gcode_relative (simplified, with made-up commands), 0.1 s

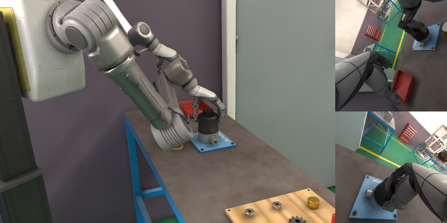R 608 -184 102, 0 0 -100, 68 -73 0, 74, tips 11 7 134, 25 97 136, 7 100 135, -12 95 131. L 677 67 232, 34 18 -93, -47 88 0, 94, tips 10 4 134, 25 -106 136, 6 -107 135, -11 -107 131. Base. Camera -409 -979 624, 66 66 -35, 69 -72 -6

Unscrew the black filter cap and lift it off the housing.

T1 G91 G1 X-1.0 Y0.7 Z0.0 A0.0 B0.1 C6.6 S59.5
T1 M100 (thumb) 0.3 2.0 -1.0
T1 M100 (index) 0.1 -1.9 -1.0
T1 M100 (middle) 0.0 -2.4 -1.0
